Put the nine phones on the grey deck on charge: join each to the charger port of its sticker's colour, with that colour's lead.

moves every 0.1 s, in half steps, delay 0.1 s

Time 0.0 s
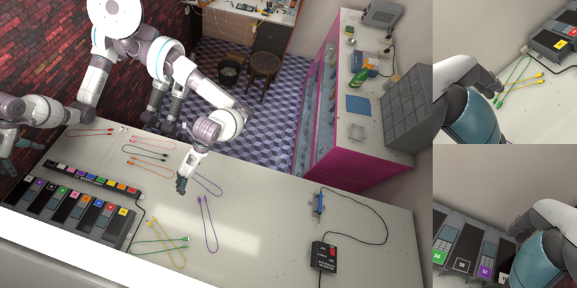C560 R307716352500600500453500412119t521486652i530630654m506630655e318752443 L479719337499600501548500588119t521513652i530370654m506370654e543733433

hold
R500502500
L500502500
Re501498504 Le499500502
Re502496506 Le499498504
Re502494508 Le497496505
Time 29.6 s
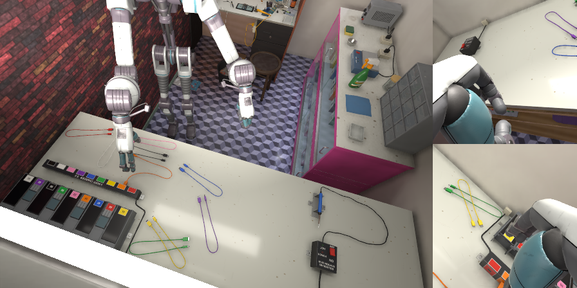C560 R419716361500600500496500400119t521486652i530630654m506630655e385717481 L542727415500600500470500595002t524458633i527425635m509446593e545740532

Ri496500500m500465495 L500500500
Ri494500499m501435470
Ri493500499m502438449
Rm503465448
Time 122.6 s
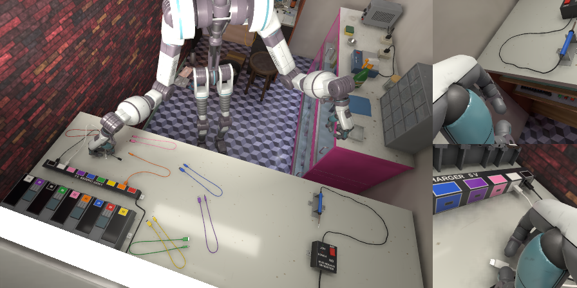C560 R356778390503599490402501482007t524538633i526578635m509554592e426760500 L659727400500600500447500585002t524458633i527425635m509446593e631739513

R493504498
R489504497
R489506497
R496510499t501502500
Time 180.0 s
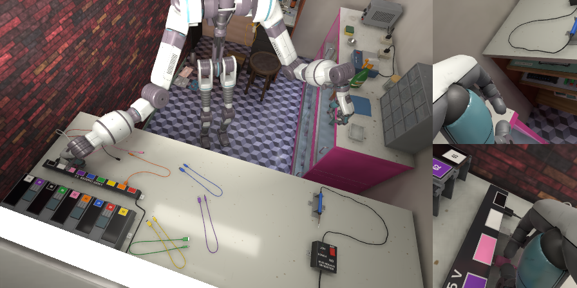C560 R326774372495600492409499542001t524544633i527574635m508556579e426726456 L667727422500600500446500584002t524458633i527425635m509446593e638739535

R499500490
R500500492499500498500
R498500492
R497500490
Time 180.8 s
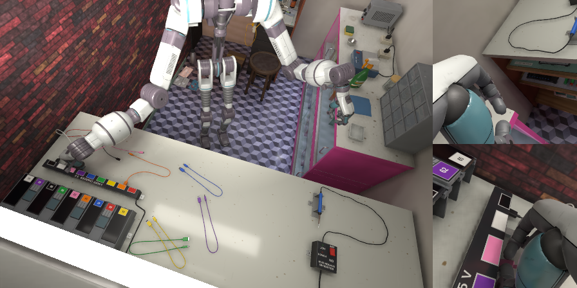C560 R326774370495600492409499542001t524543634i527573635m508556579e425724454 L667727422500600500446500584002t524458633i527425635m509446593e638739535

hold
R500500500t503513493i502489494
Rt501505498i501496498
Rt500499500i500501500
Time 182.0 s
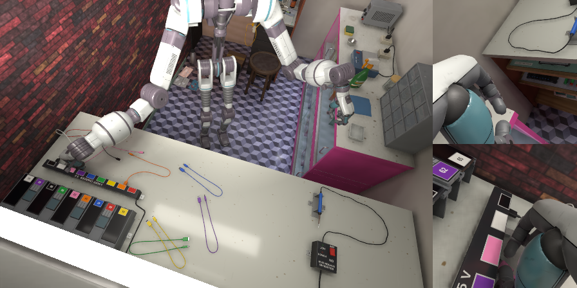C560 R326774370495600492409499542004t525540634i527576635m508554588e425724454 L667727422500600500446500584002t524458633i527425635m509446593e638739535

R505508530
R504512528m500500501
R505512517m500500501
hold
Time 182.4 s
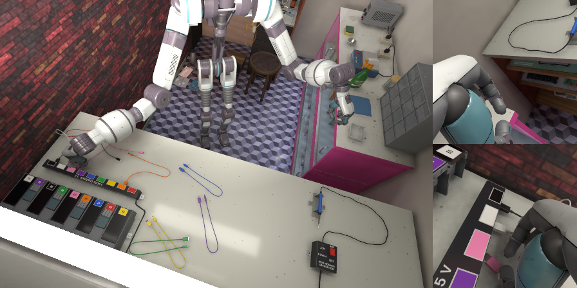C560 R327776376496599490409501541004t524541633i527576635m508554592e428730459 L667727422500600500446500584002t524458633i527425635m509446593e638739535

hold
Rt500501500i500499500
Rt500505500i500495500
hold
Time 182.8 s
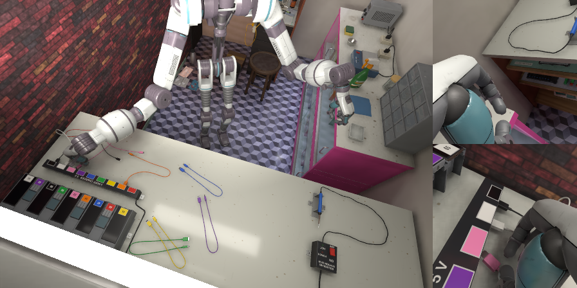C560 R328776376496599490409501541004t524541633i527576635m508554593e428730459 L667727422500600500446500584002t524458633i527425635m509446593e638739535

Rt500504500i500495500
Rt500503500i500495500
Rt500503500i500495500
Rt500503500i500495500
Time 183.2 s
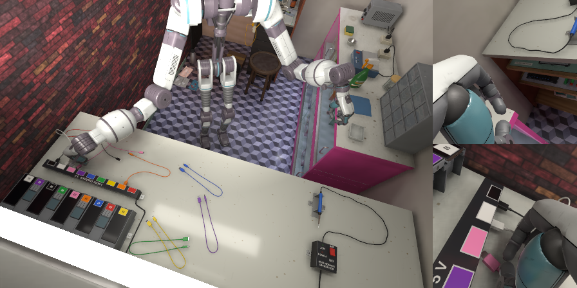C560 R328776376496599490409501541000t524546633i527570635m508554593e428730459 L667727422500600500446500584002t524458633i527425635m509446593e638739535

Rt500504500i500497500
Rt500501500i500499500
R500494500t501503498i501496498m500500499
R500488500t501502499i501497499m500500496
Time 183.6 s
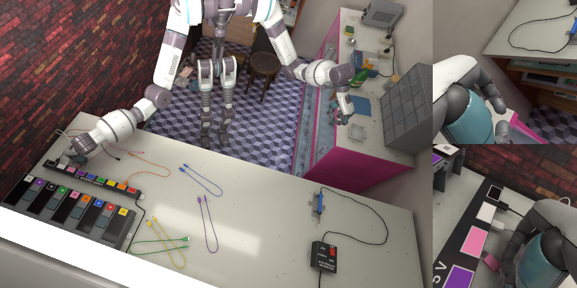C560 R328776376496599490409501541000t524549634i528566636m508554593e428730459 L667727422500600500446500584002t524458633i527425635m509446593e638739535

R499492496
R500500492i500498499m500500496
R499502490t500502499m500500496
R499502490
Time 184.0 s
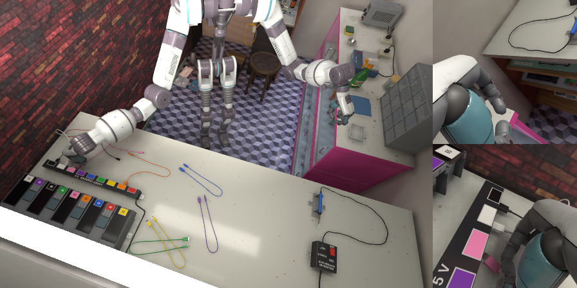C560 R327775375496599490409500541000t524549633i528565636m509555587e428729458 L667727422500600500446500584002t524458633i527425635m509446593e638739535

R499502490
R499500490
R497498490t500501499
R497500490
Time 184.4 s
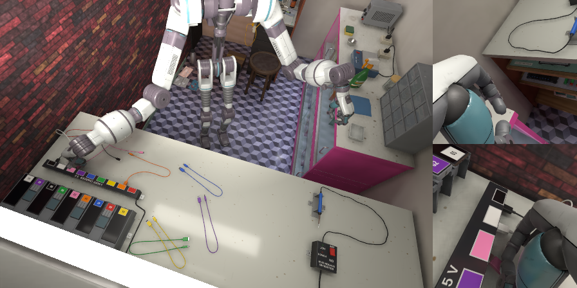C560 R327775373496599490409501541000t524549633i528565636m509555586e427728457 L667727422500600500446500584002t524458633i527425635m509446593e638739535

hold
hold
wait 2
R499500498
Ri500499499
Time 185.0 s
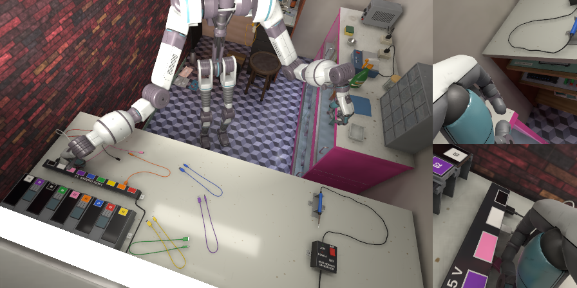C560 R327775372496599490409500541000t524548633i528565635m509555586e427727456 L667727422500600500446500584002t524458633i527425635m509446593e638739535

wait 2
Rt500501499i500500499
Rt500497500i500504500m500500503
Rt500494500i499509500m500500506
Rt500493500i499509500m500500507
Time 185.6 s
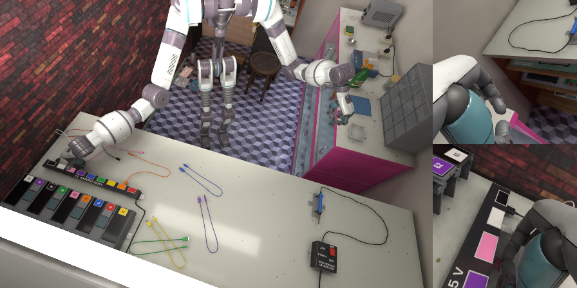C560 R327775372496599490409500541000t524548633i528567635m509554586e426726456 L667727422500600500446500584002t524458633i527425635m509446593e638739535

Rm500500504
Rt500498500
R502490506
R506472513
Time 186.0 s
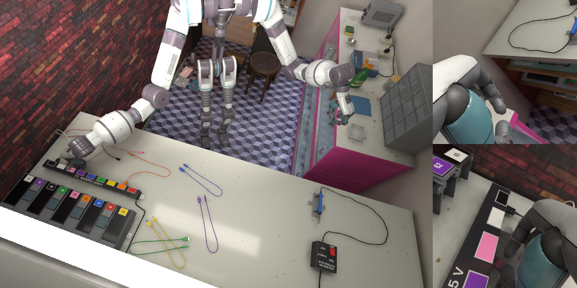C560 R327775372496599490409500541003t524541633i527575635m509554593e426726456 L667727422500600500446500584002t524458633i527425635m509446593e638739535

R509460522
R512456534
R514462538
R510470533
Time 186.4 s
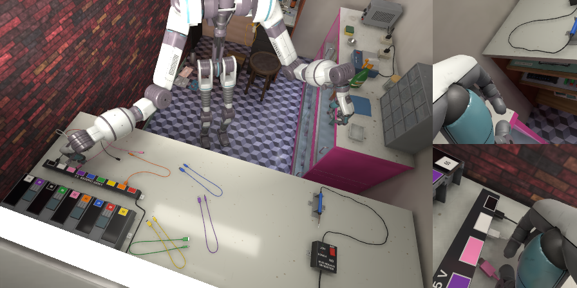C560 R328768376496599490409500541003t524541633i527575635m509554593e429730458 L667727422500600500446500584002t524458633i527425635m509446593e638739535

R506484521
hold
hold
hold
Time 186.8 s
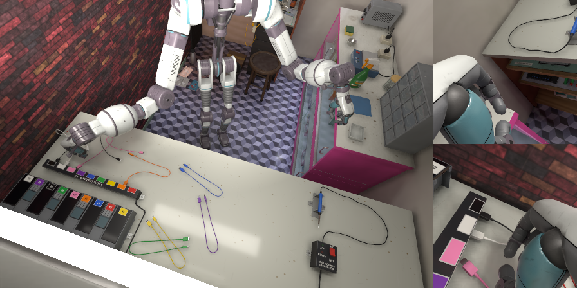C560 R330763381496599490409501541003t524541633i527575635m509554593e432733461 L667727422500600500446500584002t524458633i527425635m509446593e638739535

R500500500
R499502498500508500500t500496500i499504500
R500508494500524500500i499505500
R501512489500544500500
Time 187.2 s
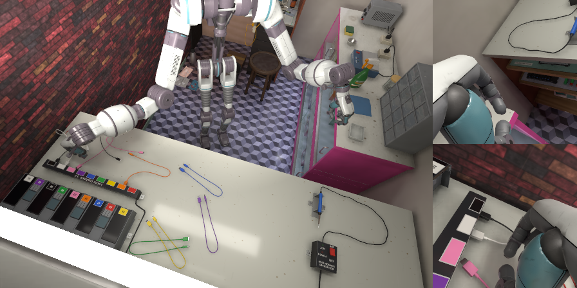C560 R330764381496599490410501543004t524541633i527576635m509554593e431732460 L667727422500600500446500584002t524458633i527425635m509446593e638739535

R502516487500558500500
R502514487500552500500
R502514487500536500500
R501512491500518500500
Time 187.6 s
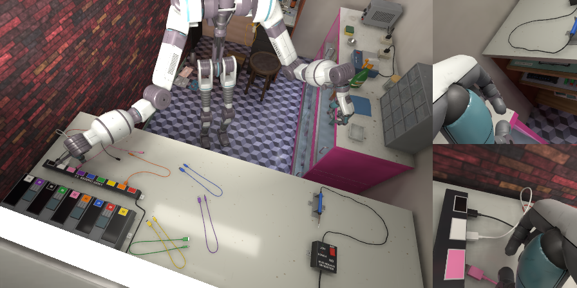C560 R330767378493599492430501572009t524538633i526580635m509554593e429721450 L667727422500600500446500584002t524458633i527425635m509446593e638739535

R501506496500506500500i500499500
hold
R500498500
hold
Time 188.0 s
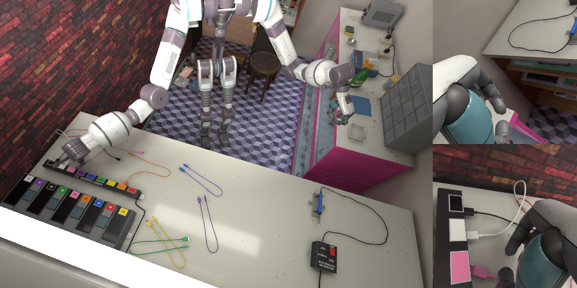C560 R330768377492599493437501578009t524537633i526580635m509554593e427718448 L667727422500600500446500584002t524458633i527425635m509446593e638739535

R499506496502494499500t501498500i500501500
R494516487502484499500
R490526482500474500500
R490530482500468500500i500501500
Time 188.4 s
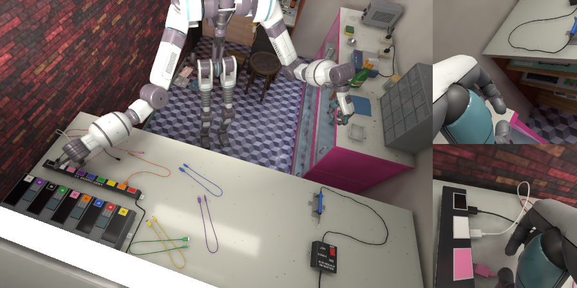C560 R330769376493599493433500574011t524536633i526580635m509554593e427718448 L667727422500600500446500584002t524458633i527425635m509446593e638739535

R491532484500472500500
R492530488498484501500
R496526493498494501500
R499520498498498501500
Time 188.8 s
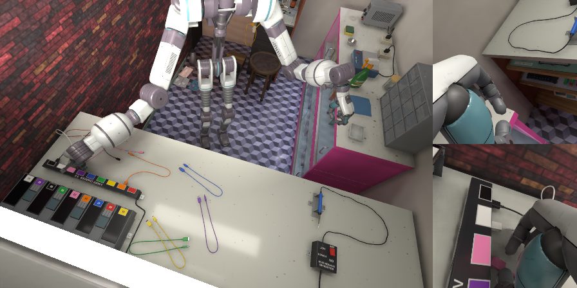C560 R328776373494600492420500560012t525535633i526581635m509554593e426720451 L667727422500600500446500584002t524458633i527425635m509446593e638739535

R500512500
hold
hold
Rt499500501
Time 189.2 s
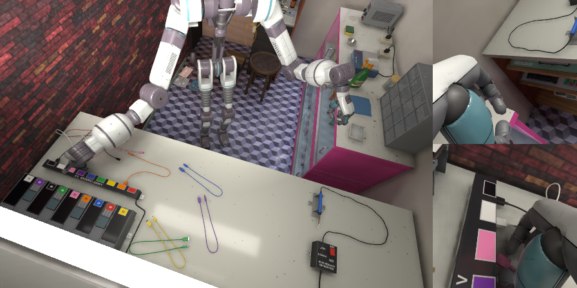C560 R328779373494599491420500560012t525535633i526581635m509554593e425721451 L667727422500600500446500584002t524458633i527425635m509446593e638739535

hold
R502504499i499500501
R502506499
Rt499503501i500497501
Rt500504500i501495500
hold
Ri500495500
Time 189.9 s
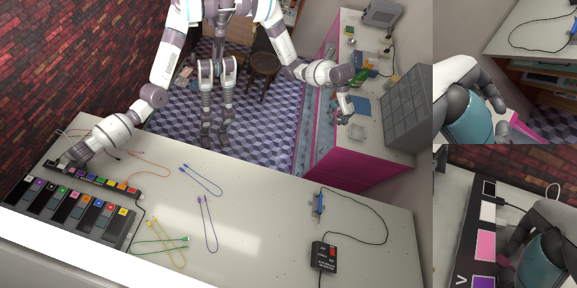C560 R328779372494599491420500560006t524539633i527577635m509554593e425721451 L667727422500600500446500584002t524458633i527425635m509446593e638739535

Ri500496500
Rt500502501i500496501
Rt500503500i500499500
Rt500502499i500497499m500500499
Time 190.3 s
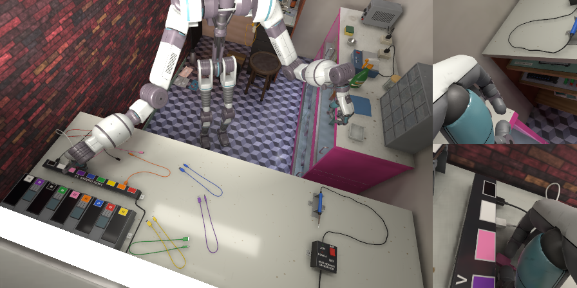C560 R328778373494599491420500560004t524540633i527574635m509554593e425721451 L667727422500600500446500584002t524458633i527425635m509446593e638739535

Rt501506497i502493496m500500496
Rt501509496i502490495
Rm500500496
R500502500t501510496i501490496m500500496
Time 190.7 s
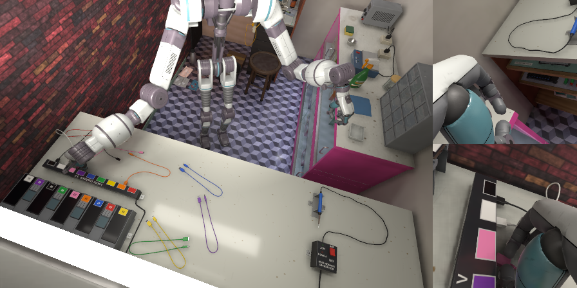C560 R328779372494599491420500560002t524541632i527573634m509554589e426721451 L667727422500600500446500584002t524458633i527425635m509446593e638739535

R500498500m500500496
R500492500m500500496
R500478500t502509496i502491496m500500496
R500460500t501505498i501494498m500500496
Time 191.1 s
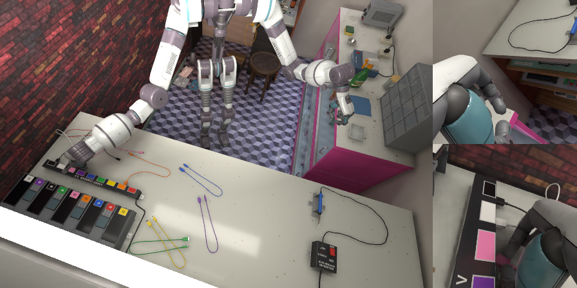C560 R328778372494599491420501560002t524541633i527572635m509555584e426721451 L667727422500600500446500584002t524458633i527425635m509446593e638739535

R500460500t501504498i501496498m500500496
R500478500m500501497
hold
hold
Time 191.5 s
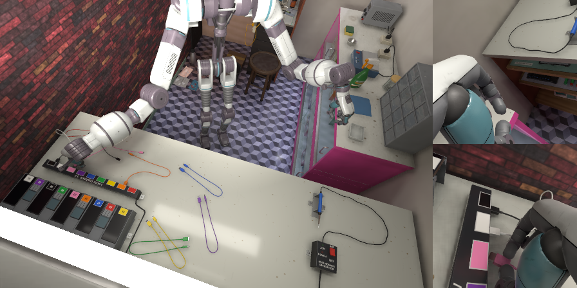C560 R328771372494599491420501560002t524541633i527572635m509555579e426721450 L667727422500600500446500584002t524458633i527425635m509446593e638739535

hold
hold
R500502506502492499500
R501506510502482499500
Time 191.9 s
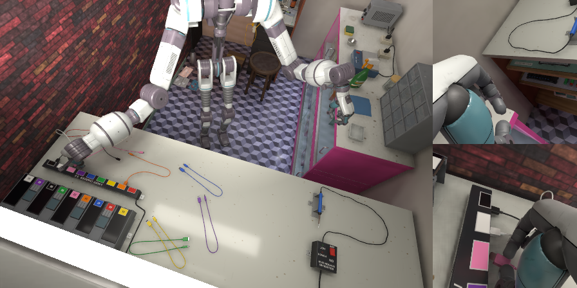C560 R328771372494599491419501559002t524541632i527572635m509556579e426721450 L667727422500600500446500584002t524458633i527425635m509446593e638739535

R499508511503468497500
R499508509505458496500
R497508505503464497500i500495498
R499510502501480498500t501506498i501494497
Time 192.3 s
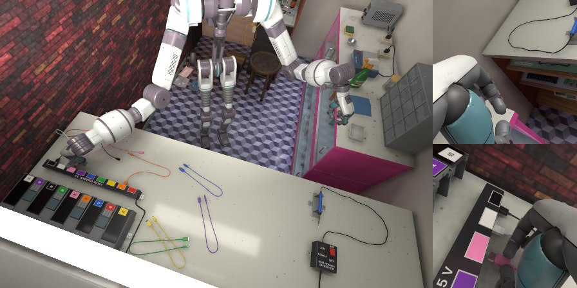C560 R328773375498600494407501538002t524541632i527572635m509556579e427727456 L667727422500600500446500584002t524458633i527425635m509446593e638739535

R499506502500492500500t501507498
Rt501508498i501493497
hold
R500500500
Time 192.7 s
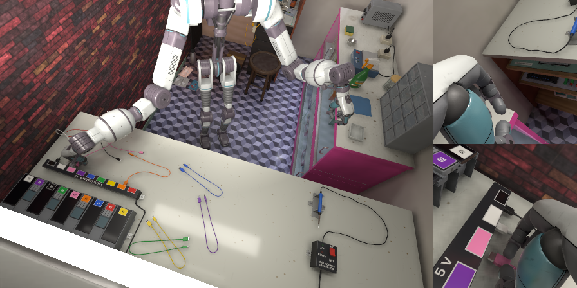C560 R327774375499600494405501532002t524542633i527572635m509556579e428729459 L667727422500600500446500584002t524458633i527425635m509446593e638739535

R499500498
R496502495499498498500
R495502491
R495502491
R498502494
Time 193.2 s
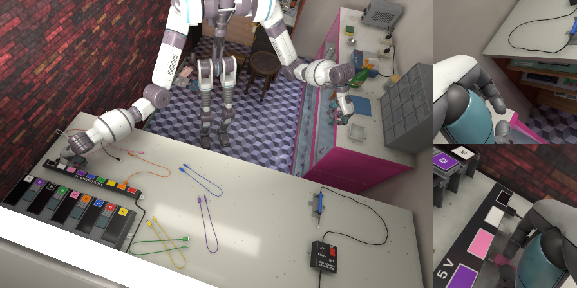C560 R327774374500600493405502531002t524542633i527573636m509556579e427728458 L667727422500600500446500584002t524458633i527425635m509446593e638739535

R499500496
hold
hold
hold
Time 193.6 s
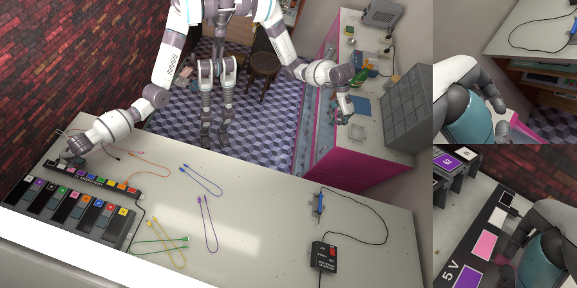C560 R327774373500600493405502531002t524542633i527573636m509556579e426728457 L667727422500600500446500584002t524458633i527425635m509446593e638739535

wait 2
R501500502498498501500
R501498502496496501500
R500500500
R499500496498498501500
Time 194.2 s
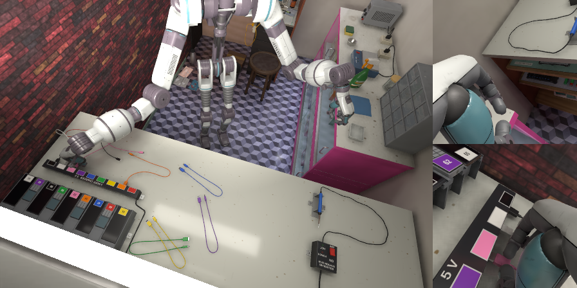C560 R327774373499600492405502530002t524542633i527573636m509556579e427729458 L667727422500600500446500584002t524458633i527425635m509446593e638739535

R498500494
R498500494
hold
Rt503508497i502491496
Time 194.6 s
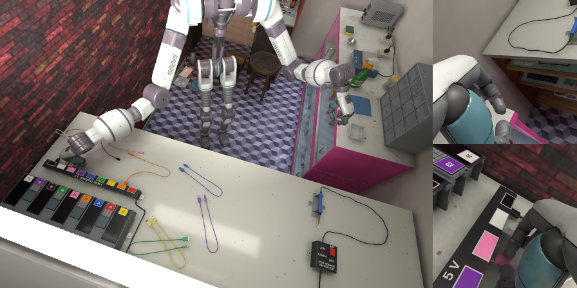C560 R326774372499600491404502529002t524542633i527573636m509556579e427728458 L667727422500600500446500584002t524458633i527425635m509446593e638739535

R499500498t503509496i502490495
Rt503510495i502489494
Rt502512495i502488494
hold
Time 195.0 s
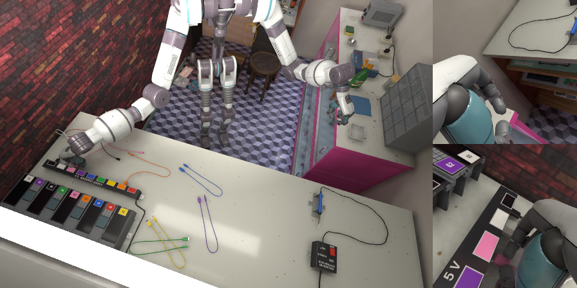C560 R326774372499600491404502529002t524541633i527572636m509556579e426728458 L667727422500600500446500584002t524458633i527425635m509446593e638739535

hold
hold
R499500496
R500502494498498501500t503513494
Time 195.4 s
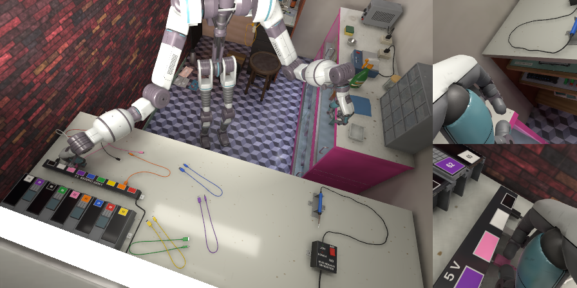C560 R326774372499600491404502529002t524541634i527572636m509556579e426728458 L667727422500600500446500584002t524458633i527425635m509446593e638739535

R499500490
R499502490
R498500488
R498502488
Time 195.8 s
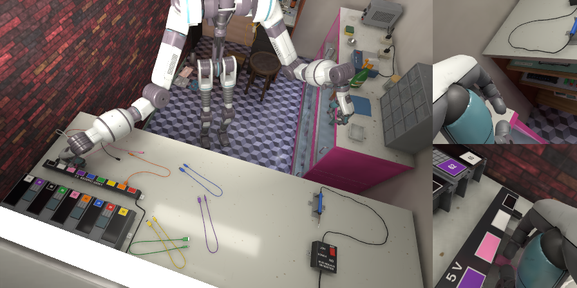C560 R326774371499600490404502528002t524542633i527572636m509556579e426728458 L667727422500600500446500584002t524458633i527425635m509446593e638739535

hold
R500502494
hold
hold
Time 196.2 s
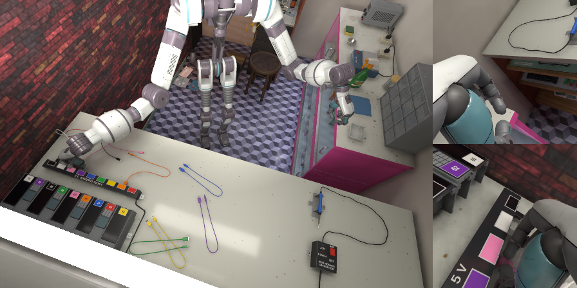C560 R326774370499600490404502528002t525542633i527573636m509556579e426727457 L667727422500600500446500584002t524458633i527425635m509446593e638739535

hold
R500502500
R501500502t501509495i502490494
Rt500503498i500496498
Rt500499500i500501500
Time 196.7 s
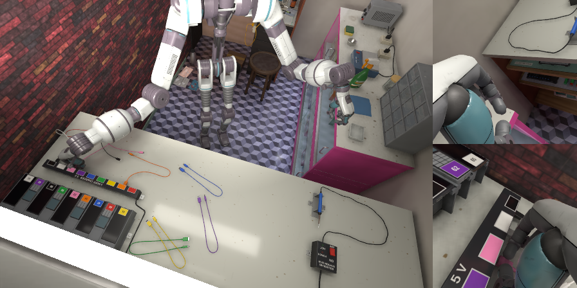C560 R326774370499600490404502528002t526542633i527572636m509556579e426727457 L667727422500600500446500584002t524458633i527425635m509446593e638739535

hold
Rt500499500i500502500
Rt500498500
Rt500498500i500502500
Rt500499500
R501500502500502500500m500500501
